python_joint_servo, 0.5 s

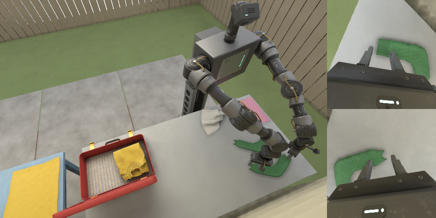R joints 83 -4 -126 45 -60 15 13, 639 -108 56, 5 -6 -100, -73 -69 0, 53. L joints 79 -6 -131 25 -53 20 -32, 711 149 56, 20 4 -98, 20 -98 0, 47. Torso joints 800. Base. Camera 626 -744 1146, -51 26 -82, 49 87 -3
right.servo_j([1.452, -0.073, -2.207, 0.783, -1.041, 0.259, 0.226])
right.gripper.move(0.053)
left.servo_j([1.379, -0.111, -2.291, 0.435, -0.924, 0.345, -0.557])
left.gripper.move(0.047)
torso.move(0.800)
base.move(0.000, 0.000, 0.000)

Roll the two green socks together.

right.servo_j([1.432, -0.085, -2.232, 0.757, -1.014, 0.262, 0.194])
left.servo_j([1.342, -0.147, -2.393, 0.353, -0.859, 0.430, -0.551])
